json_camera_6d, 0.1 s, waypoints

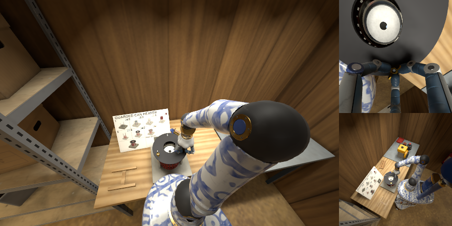R 87 222 671, 0 74 67, 92 -26 29, 14, tips 0 -19 133, 12 7 133, -10 6 133. Base. Camera 842, 0 -75 -67
{"arm": {"position": [0.087, 0.222, 0.671], "rotation": [-0.387, -0.616, 0.686, 0.922, -0.260, 0.287], "gripper": 0.014, "thumb": [0.000, -0.019, 0.133], "index": [0.012, 0.007, 0.133], "middle": [-0.010, 0.006, 0.133]}, "base": [0.000, 0.000, 0.000]}

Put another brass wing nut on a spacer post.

{"arm": {"position": [0.087, 0.207, 0.657], "rotation": [-0.388, -0.613, 0.689, 0.922, -0.262, 0.286], "gripper": 0.022, "thumb": [0.000, -0.023, 0.132], "index": [0.018, 0.010, 0.132], "middle": [-0.017, 0.009, 0.133]}, "base": [0.000, 0.000, -0.001]}
